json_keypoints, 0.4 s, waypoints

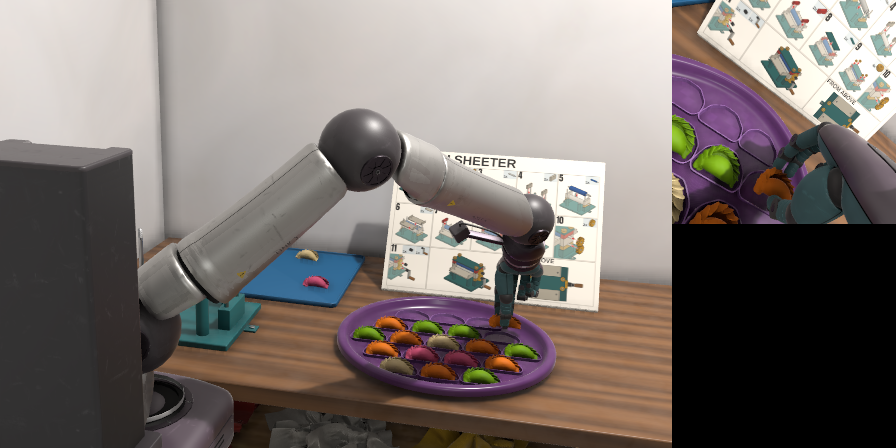R 519 -454 47, 1 1 -100, 100 0 1, 26, tips 14 26 124, 24 68 126, 6 67 125, -10 41 61, -21 40 55. Base. Camera -701 -413 547, 94 20 -28, 22 -98 3
{"arm": {"points": [518.1, -455.3, 167.1, 495.7, -454.4, 46.9, 542.1, -454.4, 47.2], "thumb": [13.5, 26.1, 124.2], "index": [23.7, 67.6, 125.6], "middle": [5.8, 67.2, 124.9], "ring": [-9.7, 40.9, 61.0], "little": [-21.3, 40.5, 55.3]}, "base": [0.0, 0.0, 0.000]}

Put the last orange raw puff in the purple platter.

{"arm": {"points": [517.9, -456.1, 164.4, 502.9, -455.4, 44.3, 534.4, -455.1, 44.5], "thumb": [15.5, 30.0, 123.2], "index": [23.5, 64.9, 124.9], "middle": [5.7, 66.0, 124.5], "ring": [-9.8, 41.0, 60.8], "little": [-20.5, 39.7, 55.8]}, "base": [-0.1, -0.2, 0.000]}
